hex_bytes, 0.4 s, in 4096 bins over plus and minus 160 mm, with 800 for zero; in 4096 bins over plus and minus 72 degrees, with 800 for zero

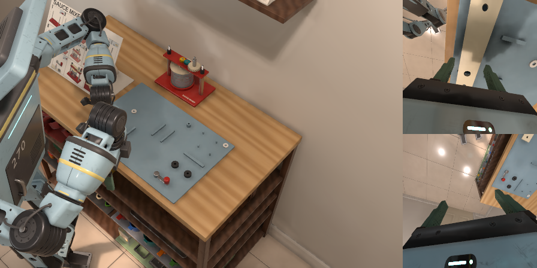R -184 1053 734, 0 100 1, 15 -1 99, 110. L -299 1404 1149, 0 100 0, 65 -1 76, 68. Base. Camera 1450, 4 77 63, 100 -5 0

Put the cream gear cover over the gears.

8008008008008008000007FF80C8DA800800800625800800800
